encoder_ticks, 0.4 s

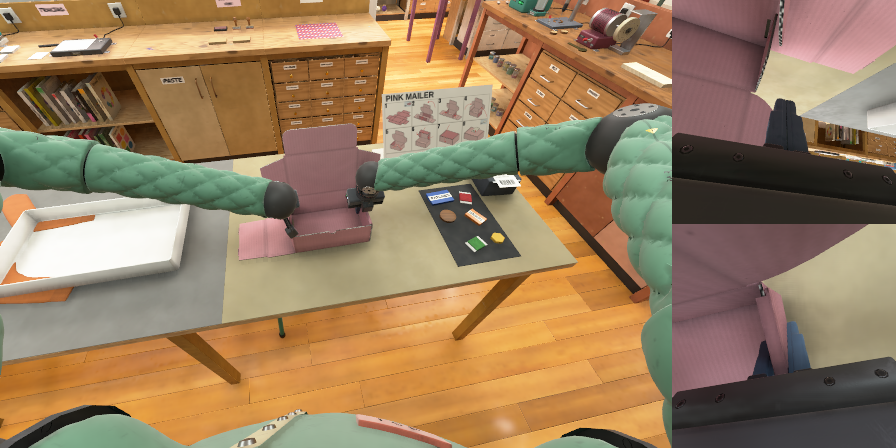R joints 83 29 -116 96 61 -53 68, 804 -53 28, 30 8 -95, 23 -97 0, 9. L joints 83 45 -114 121 28 -81 -68, 721 203 129, 63 23 -74, -34 94 1, 0. Torso joints 818. Base. Head 2 50. Camera 142 5 752, 63 2 -77, 4 -100 0
2997,2372,726,3138,2738,1446,2825,9,2995,2561,752,3424,2363,1122,1272,0,818,0,0,2048,2074,2617

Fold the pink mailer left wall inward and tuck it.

2993,2372,725,3133,2739,1451,2822,0,2963,2599,839,3436,2585,931,1505,0,818,0,0,2047,2073,2617
